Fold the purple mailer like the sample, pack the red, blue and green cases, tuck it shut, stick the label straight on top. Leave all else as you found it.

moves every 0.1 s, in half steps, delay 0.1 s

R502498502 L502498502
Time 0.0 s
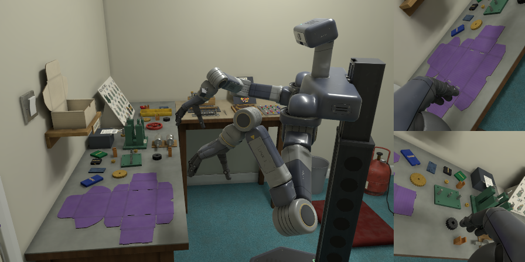C521 R497615563500600500406500533096t515488623i521606624m504606625r487607622l472604602e558587620 L515624471500600500594500467096t515512623i521394624m504394625r487393622l472396602e571632423

B501501505
B505505516
B509510532
B514515547
B517519558
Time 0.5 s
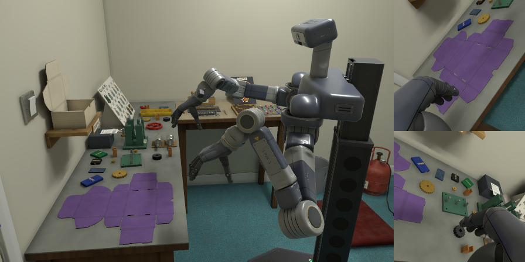C521 R490614550500600500403500525096t515488623i521606624m504606625r487607622l472604602e545587611 L516624460500600500597500475096t515512623i521394624m504394625r487393622l472396602e576632416

B519522565
B519523569
L506498499 B518522569
R506498501 B517520564
B515517555
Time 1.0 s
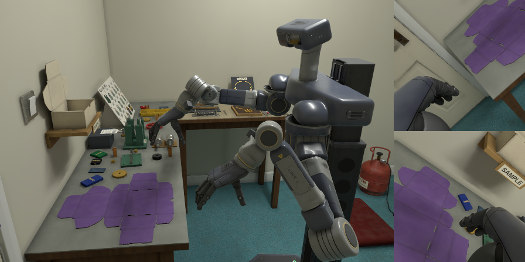C521 R475615505500600500400500500096t515488623i521606624m504606625r487607622l472604602e514587580 L524624425500600500600500501096t515512623i521394624m504394625r487393622l472396602e593632399

B512513542
B508509528
B504504512
hold
hold
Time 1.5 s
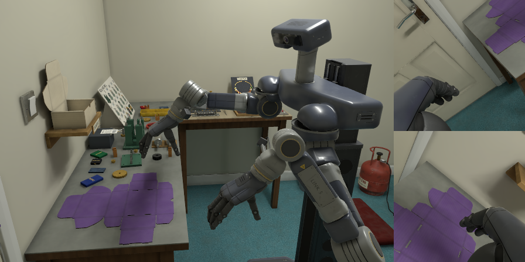C521 R473615490500600500400500491096t515488623i521606624m504606625r487607622l472604602e504587567 L528624414500600500600500510096t515512623i521394624m504394625r487393622l472396602e599632394

hold
hold
hold
hold
hold
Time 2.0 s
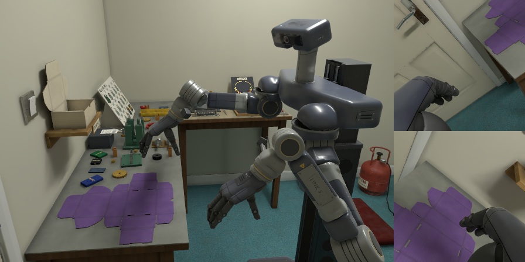C521 R473615490500600500400500491096t515488623i521606624m504606625r487607622l472604602e505587567 L528624414500600500600500509096t515512623i521394624m504394625r487393622l472396602e599632394

hold
E496507
E482529
E464559
E449585
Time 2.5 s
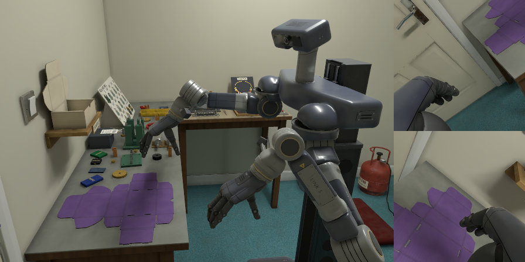C521 R473615490500600500400500491096t515488623i521606624m504606625r487607622l472604602e505587567 L528624414500600500600500509096t515512623i521394624m504394625r487393622l472396602e599632394

E444592
E453578
hold
hold
hold
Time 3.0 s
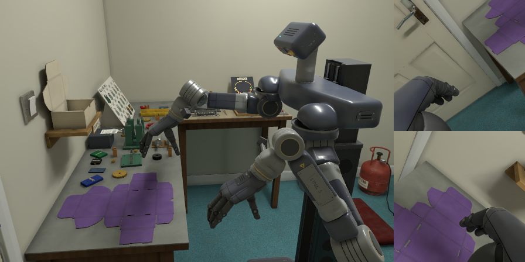C521 R473615490500600500400500491096t515488623i521606624m504606625r487607622l472604602e505587567 L528624414500600500600500509096t515512623i521394624m504394625r487393622l472396602e599632394

hold
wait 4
L502500502
L506506503502500498500
L508512501502500496500
L512518501505500494500e515506507
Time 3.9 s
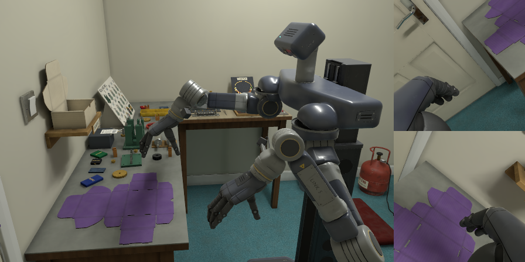C521 R473615490500600500400500491096t515488623i521606624m504606625r487607622l472604602e505587567 L529625414501600501600499509096t515512623i521394624m504394625r487393622l472396602e600633395

L514524501507498493500e519506508
L518530504507498491500e521510512
L522536504509500489500e525512516
L524540506511500487500e528514519
L525544510515500487500e528518523
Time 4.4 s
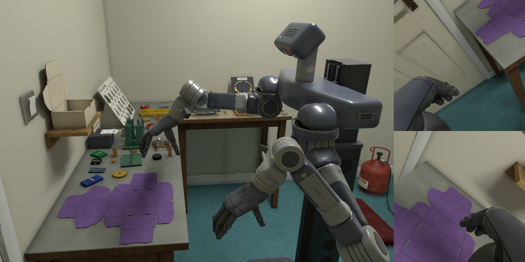C521 R473615490500600500400500491096t515488623i521606624m504606625r487607622l472604602e505587567 L533634414510599508599489510096t515512623i521394624m504394625r487393622l472396602e607636399

L529546515515500487500e532520527
L530550519517502486500e533520531
L532552523519502486500e535520535
L533554529523502488500e534524541
L533552537525502488500e534526545
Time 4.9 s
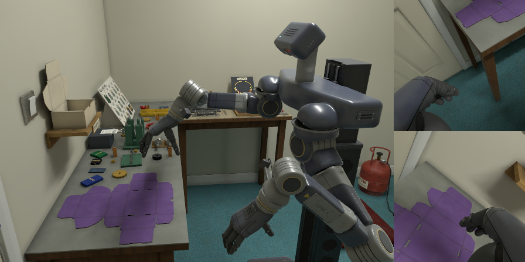C521 R473615490500600500400500491096t515488623i521606624m504606625r487607622l472604602e505587567 L542648420523594525597475506096t515512623i521394624m504394625r487393622l472396602e616642409

L530550543527502489500e530524547
L527548551529504491500e527524551
L525544559531504495500e525528559
L518538564532504499500e518528562
L511532569534506501500e512528563
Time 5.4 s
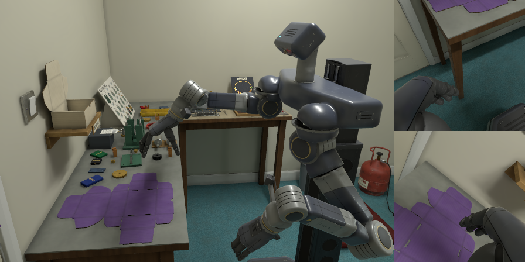C521 R473615490500600500400500491096t515488623i521606624m504606625r487607622l472604602e505587567 L549660432531583546595468496096t515512623i521394624m504394625r487393622l472396602e623648421

L505524575534506503500
L497516576533506507500
L489508577535506513500e492526568
L480498579535508517500e481528569
L473488576532508519500e474526564
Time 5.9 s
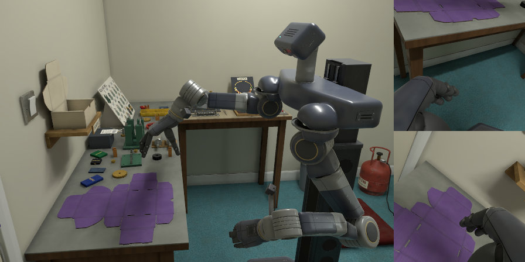C521 R473615490500600500400500491096t515488623i521606624m504606625r487607622l472604602e505587567 L548665455529564571596479479096t515512623i521394624m504394625r487393622l472396602e623657442

L465480571530508523500e466524559
L460470566528508527500e461524555
L454462560523508530500e453522548
L451456554521508532500e448520541
L449452545517508534500e443516533
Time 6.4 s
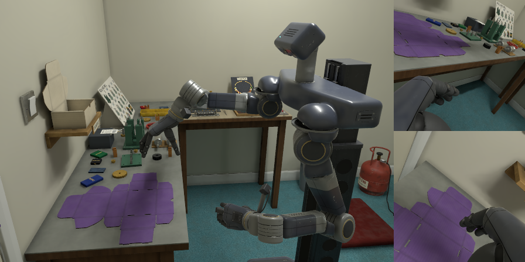C521 R473615490500600500400500491096t515488623i521606624m504606625r487607622l472604602e505587567 L536657474522550584595510469096t515512623i521394624m504394625r487393622l472396602e612663456

L450448535515508536500e439514524
L453444528511508537500e438512514
L456444522507508537500e438510502
L458448516501508536500
L461450510497508534500
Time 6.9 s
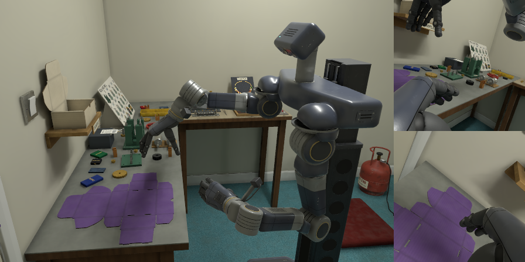C521 R473615490500600500400500491096t515488623i521606624m504606625r487607622l472604602e505587567 L523643482513547587583543464096t515512623i521394624m504394625r487393622l472396602e595666459

L467454507495510534500e442502474
L472460501491510531500e449500463
L473466493487508531500e452496453
L477474492485508527500e458494452
L483484490484508523500e467492449
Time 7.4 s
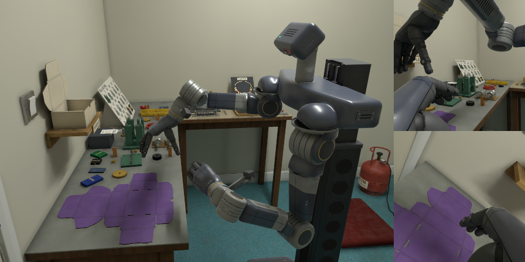C521 R473615490500600500400500491096t515488623i521606624m504606625r487607622l472604602e505587567 L514633482506556583565561454096t515512623i521394624m504394625r487393622l472396602e583666452

L487492487482508518500e475488443
L490498483480506516500e481486442
L494506479479506512500e488484441
L496512478479506508500e494482439
L498518476479506506500e502480440
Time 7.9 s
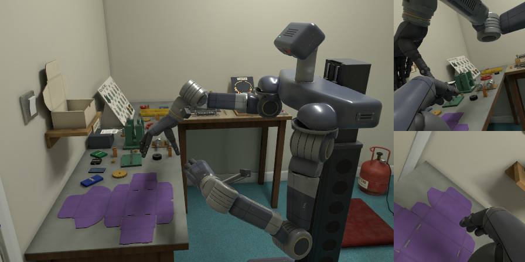C521 R473615490500600500400500491096t515488623i521606624m504606625r487607622l472604602e505587567 L510633477501572570550560438096t515512623i521394624m504394625r487393622l472396602e577662433

L502524474480504504500e507480442
L507528473480504500500e513480445
L509530471480504498500e515478449
L511532469482502498500e519476452
L513532469484502496500e522478456
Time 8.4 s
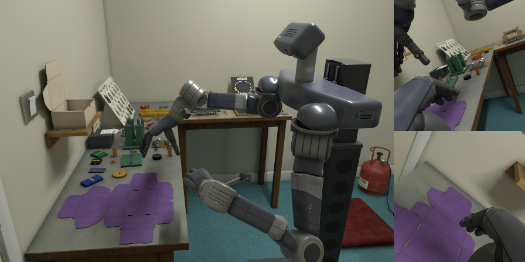C521 R473615490500600500400500491096t515488623i521606624m504606625r487607622l472604602e505587567 L510641468503584555547548425096t515512623i521394624m504394625r487393622l472396602e581656419

L515532469484502495500e522476460
L517532471487502493500e522476464
L517530473489502493500e521480468
L516528475489500493500e521482474
L516524477491500493500e520482478
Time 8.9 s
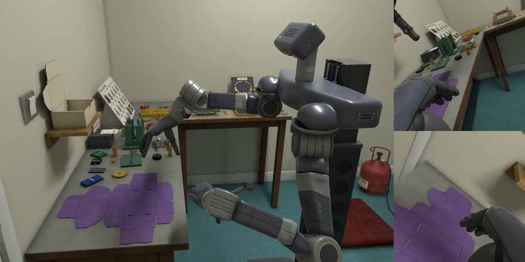C521 R473615490500600500400500491096t515488623i521606624m504606625r487607622l472604602e505587567 L515650459508589544548535420096t515512623i521394624m504394625r487393622l472396602e587651410

L518522480493500493500e518484480
L516520483494500495500e516486483
L513514487494500495500e511488487
L511510491496500496500e507490491
L509508495e505494492
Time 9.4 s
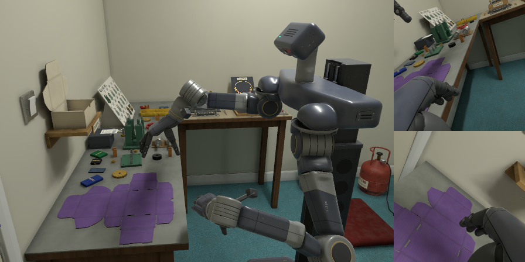C521 R473615490500600500400500491096t515488623i521606624m504606625r487607622l472604602e505587567 L518656454513591539550528418096t515512623i521394624m504394625r487393622l472396602e592647407

L504504496498500500500
hold
hold
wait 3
L504498504
hold
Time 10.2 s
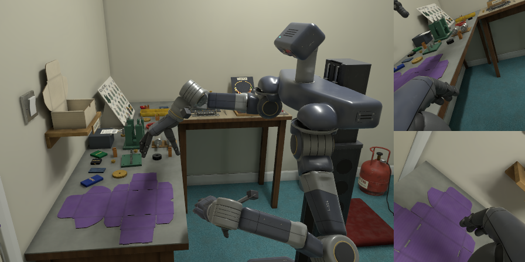C521 R473615490500600500400500491096t515488623i521606624m504606625r487607622l472604602e505587567 L519657453514592538550527417096t515512623i521394624m504394625r487393622l472396602e593647406

L504498502
hold
L502498502
hold
Lt517491502i501493497m500497500
Lt548461497i502480490m500484497r499493498l499498499
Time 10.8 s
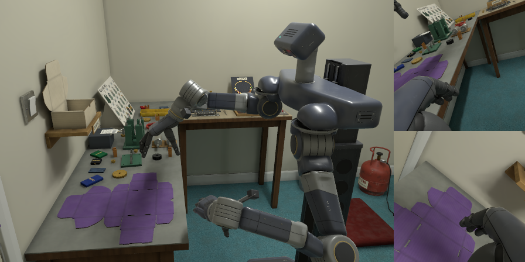C521 R473615490500600500400500491096t515488623i521606624m504606625r487607622l472604602e505587567 L519656454514592538550527418096t519511624i521393624m504393625r487393622l472396602e593647406

Lt559431479i504471482m500471491r498479491l496494496
Lt536413459i505470476m500463482r497474486l492488490
Lt497422456m500471481r496473481l491486488
Lt481452471m500486489l492487487
Lt482477486m501493493r498491491
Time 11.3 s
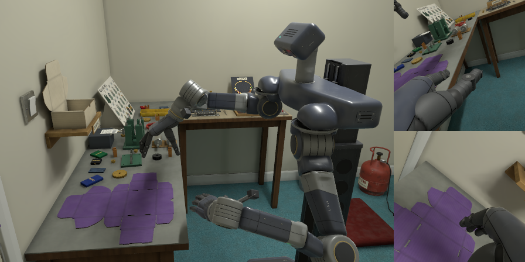C521 R473615490500600500400500491096t515488623i521606624m504606625r487607622l472604602e505587567 L519656454514592538550527418034t567405579i526360602m504350605r483359602l462381591e593647406

Lt490492495r499496495
Lt494497499l499498497
Rt517509502i501507497m500503500r500501500 Lt497498500m500500499r500499499
Rt548539497i502520490m500516497r499508497l499502499
Rt559569479i504529482m500529491r498521491l496506496
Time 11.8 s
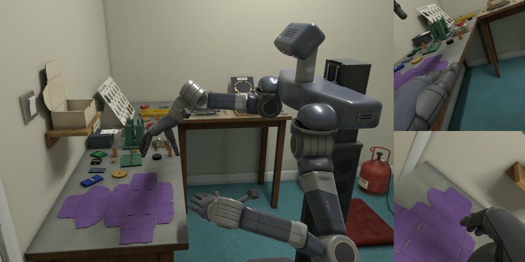C521 R473615490500600500400500491096t526493625i522609623m504609625r487608622l472604602e505587567 L519656453514592538550527418028t556396575i526360601m505347602r482355597l460379588e593647406

Rt537587459i505530476m500537482r497525486l492512490 Lt501500500
Rt497578456m500529481r496526482l491514488 Lt501500500
Rt481548471l492513487
Rt481522488m501507493r498510490 Lt501500500i500497496
Rt490508495i500504495r499504495 Lt499500500
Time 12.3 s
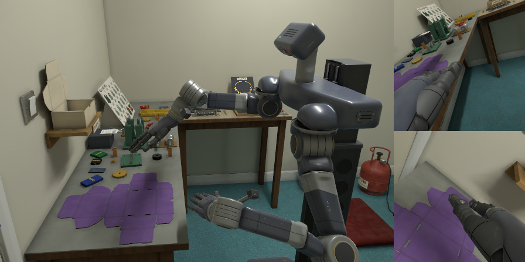C521 R473615490500600500400500491031t562600576i526640602m504652603r483642600l461621588e505587567 L519656453514592538550527418028t557396574i526360601m505347602r482355598l460379588e593647406

R502502504t494504498l499502497 L500496502
R498510520500496498500r500501499 L486486499496496498500t499500500
R492522541500492498500 L470472495490488497500t498499500
R484538565500486496500 L452456493486482497500t498499500
R480548580501482494500e520540586 L438446492482478496500
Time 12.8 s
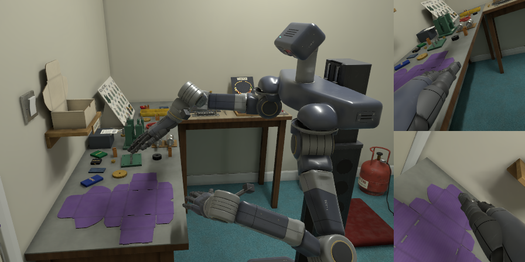C521 R471620498502600501401502485028t556604574i526641601m505654602r482645597l460620588e506592576 L513651452513593533557521420027t555396574i526360601m505347602r482355598l460379588e587642401

R480552586501482494500e528540589 L431454489480474496500t501500500
R480552586503482494500e532540581 L431468487480474498500t501500500
R482552587503480494500e537542574 L429486487480474498500
R480552586502482496500e542544568 L429502487480474498500
R480552586500482496500e544538562 L429520487480474496500
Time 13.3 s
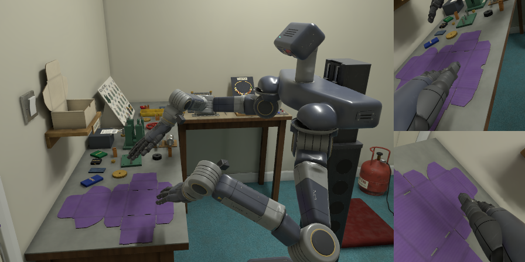C521 R465633519507600503405507469028t556604574i526641601m505654602r482645597l460620588e513601595 L495644448511597520573506432027t556396574i526360601m505347602r482355598l460379588e573631394

R480552586501482494500 L429532487480474496500t501500500
R480552586503482494500 L429540487480474498500
R480556584503482494500 L429542485480474498500e451478509
R475564568502484496500 L431542485478474498500
R473570550502488498500 L433540486480474498500t498500500
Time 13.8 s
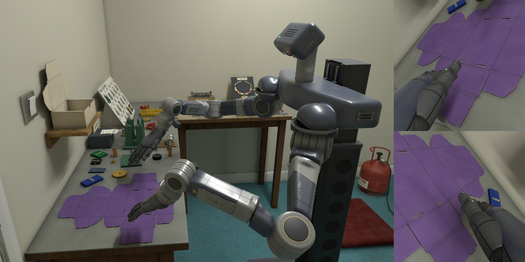C521 R459650543511599506413513453028t556604574i526641601m505654602r482645597l460620588e526613610 L473655443512599502589491455028t557396574i526360601m505347602r482355598l460379588e556622396

R477560526500494498500 L447534489484480498500
R483544508e499512492 L465524493488486499500t499500500
R492522499 L482512496
hold
L504500498500500500500t498499500
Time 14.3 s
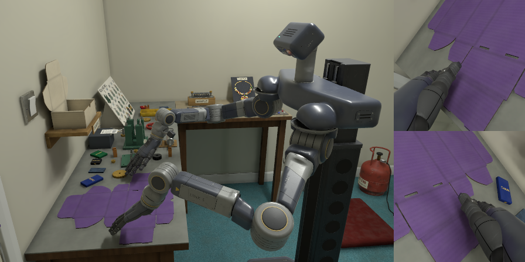C521 R454660547512599507414514450028t556604574i526641601m505654602r482645597l460620588e528617609 L464660441513599495593486466028t557397574i526360601m505347602r482355598l460379588e549621400

Lt499499500
R502500500 Lt501500500
hold
Lt500501500
Lt499500500
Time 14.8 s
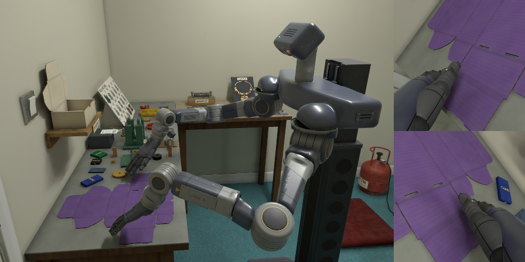C521 R454660547512599507414514450028t556604574i526641601m505654602r482645597l460620588e528617609 L464660441513599495593486466028t556396574i526360601m505347602r482355598l460379588e550621400

R504496500
hold
hold
R502498500
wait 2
R501510506 L503512506
R503524512 L505524513
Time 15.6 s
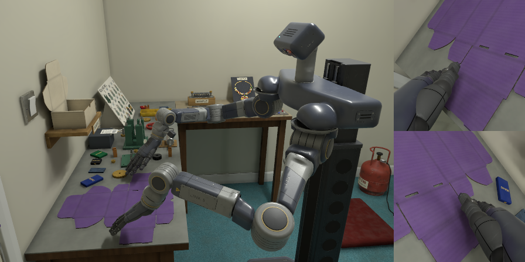C521 R455660547512599507414514450028t556604574i526641601m505654602r482645597l460620588e528617609 L464660441513599495593486466028t555396574i526360601m505347602r482355598l460379588e550621400

R503528514500498500500 L505526515500498500500
R501524510 L505524511
R502520504 L504520504
R502516500 L502514500
R502508500 L502508500
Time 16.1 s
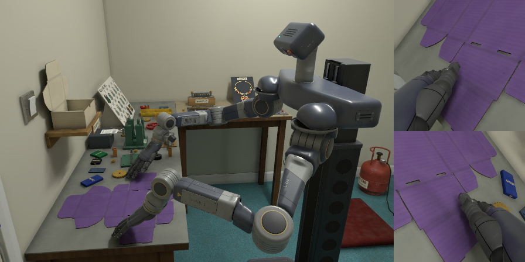C521 R455667549512599507415514449028t556604574i526641601m505654602r482645597l460620588e530621609 L465667444513599495593486467028t555396574i526360601m505347602r482355598l460379587e550625401

Li501497496
Rm500499501 Li501497496
Li501497495m500500501
Ri501503496m499499500 Li501497495
Li501497495m500501502
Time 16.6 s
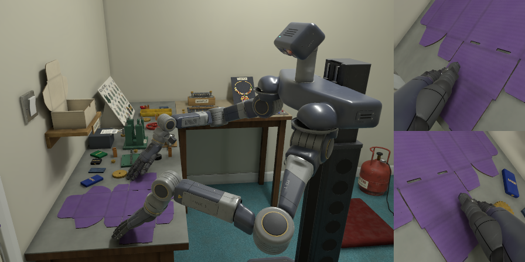C521 R455668549512599507415514449028t556604574i526641600m505654602r482645597l460620588e530621609 L465668444513599496593487467029t555396574i527358599m505346601r482355598l460378587e551625401

R512500501i501503495 L512502501i500497495e503494494
R528502503 L532504503i500497494m500501501l500500499
R544504504i500502497 L554504505i500497494m500501501
R556502505500498500500i500502497m501500500e532508523 L566502506500498498500i501498494
R562500506i500502496 L570502507i501498494m500503504l500500499
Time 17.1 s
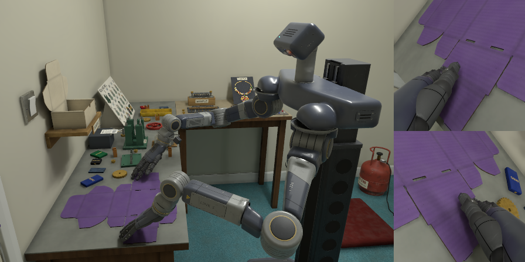C521 R463668550511599506415513449029t556604574i526642599m504654600r482645597l460620588e536623613 L474668445512599496594487468031t555396574i527355596m504344599r482355598l461380589e558627398

R562500506502496498500 L570500507498498498500i500500499l499497496
R560500508i501503495 L569500509498498498500i500500502m501505505e543512488
R560500508500496498500i501503495m500500501 L569502509500498498500i500500502m501505506e545510490
R560500506i501502495 L570502507500498496500i500502503l500497496
R560502506i500501497m500498503 L570500507500498496500
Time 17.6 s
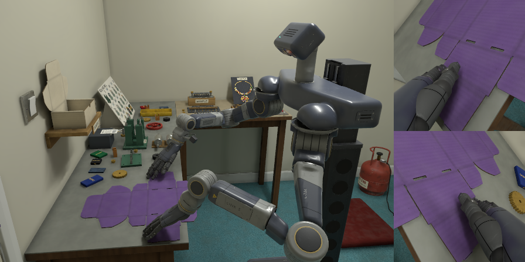C521 R477668552511599507416513447030t556604574i527643598m504655600r482645597l460620588e545626618 L491668447512599496594487470031t555396574i527355595m504345600r482355598l460380589e569631396

R554500507500498500500i500500499e537504516 L564502506500498496500m501504504
R546500504i500500501m501497503 L556502505m501503503
R532500503502498498500m501497503 L540502504m501504504
Rm501497503 L518502502498498498500m501505505
R504500500m501497504
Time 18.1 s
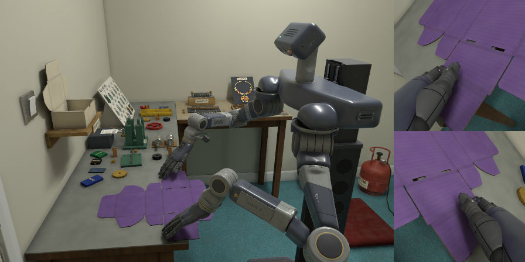C521 R489668553511599508417513446030t556604574i527644597m504654601r482645597l460621588e555628622 L504668448512599496595487472030t555396574i527356597m505346601r482355598l461380588e582635396

Lm501505505
Lm500505506
Lm500506506
Lm500505506
R500492498500498500500m500498503 L498492498500502496500
R499472492500496502500 L492474495500504498500
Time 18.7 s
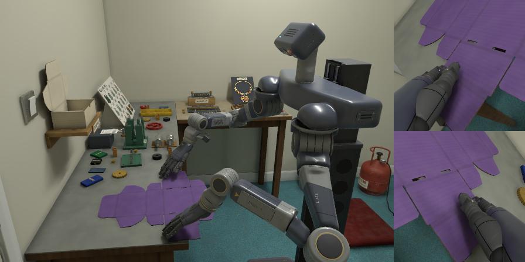C521 R489667553511599507417513445029t556604574i527644597m505653603r482645597l460621588e555628622 L504667448513599496595487471029t555396574i527356597m505348603r482355598l461379588e581635395

R504468478501490508500m500498502 L475472490504510502500
R514488461500484518500m500500499 L455488484509520509500m500498498
R521506448500478524500m500502498 L444504477511526515500m500496495e498496498
R525512444500476526500 L442510474512528517500
R525512444500476526500m500501499 L440512474512528517500m500498497
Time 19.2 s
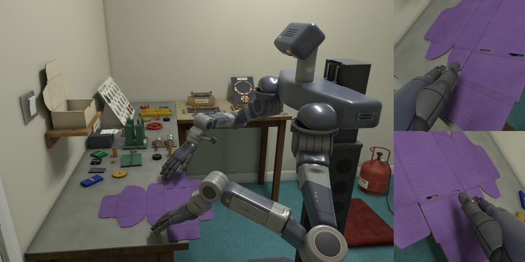C521 R491665543495600508424502434029t556604574i527644597m505653602r482645597l460621588e554629621 L493665444505600501590496456029t555396574i527356597m505348604r482355598l461379588e579633394

R525512444500476526500m500501499 L440512476512528517500
R523512446499474528500m500500499 L442512476512528517500
R523512446499474528500e517520490 L442514476512528517500
R525514446500476526500e513520489 L442514476512528517500
R525514446500476526500 L442514476510530517500
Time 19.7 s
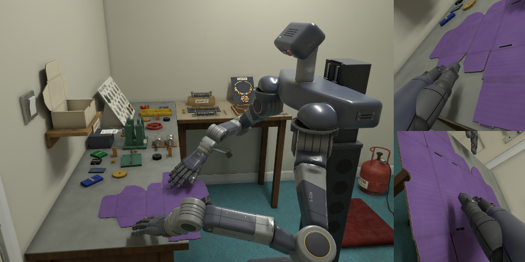C521 R497668527466594503446483418029t556604574i527644597m505653602r482645597l460621588e560637617 L474669438491598515572517433029t555396574i527356597m505347602r482355598l461379588e571635398

R518518460504480526500 L442514474511530515500
R508526479509488529500 L440512474511528515500
R503526492513496529500 L448510479511524515500
R500514498515498532500 L461508484507518513500
R500502502517500532500 L479506490503512508500
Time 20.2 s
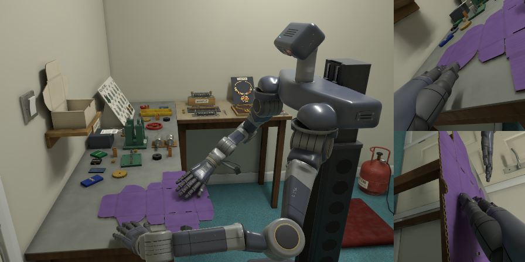C521 R498673520442581507460479411029t555604574i527644597m505653601r482645597l460621588e568645612 L459672432484594528551533420029t555396574i527356597m505347602r482355598l461379588e554632404

R498496502519500532500 L492502495
R498494502519500532500
R498494502519500532500 L502498500
R498494502515500528500 L497500512500502500500
R498496502512500521500 L491502531502504502500
